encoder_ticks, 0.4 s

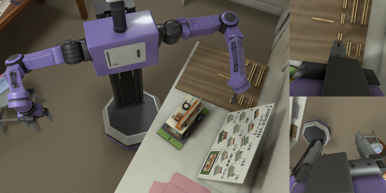R joints 134 108 68 124 -25 -152 82, 329 -460 231, 0 0 -100, 0 -100 0, 94. L joints 71 93 100 110 -48 -146 -149, 324 548 133, -41 37 -83, 68 74 0, 3. Torso joints 739. Base. Camera 918 -74 1298, -48 10 -87, 24 97 -3
3577,3281,2824,3461,1760,316,2985,94,2859,3111,3190,3297,1504,381,351,3,739,0,0,2048

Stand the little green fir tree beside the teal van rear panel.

3578,3281,2823,3460,1759,316,2984,94,2876,3047,3204,3299,1655,228,528,0,739,0,0,2048
